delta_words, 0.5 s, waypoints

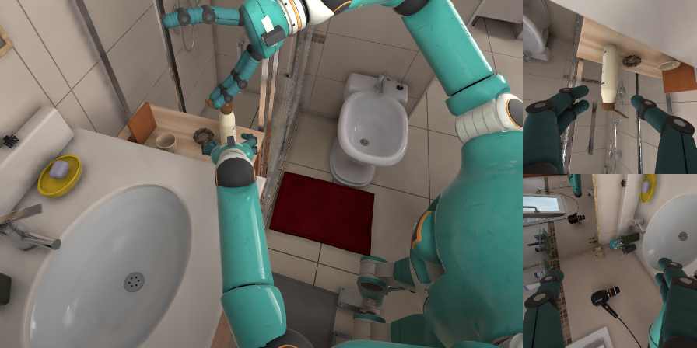R -82 306 405, -86 33 -39, 37 93 -2, 126, tips 0 -75 146, 12 74 147, -12 74 147. L -49 591 483, -11 58 81, -99 0 -14, 59, tips 0 39 146, 12 -37 147, -12 -37 147. Camera 714, 4 83 55, 100 -5 0

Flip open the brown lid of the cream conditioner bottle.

done
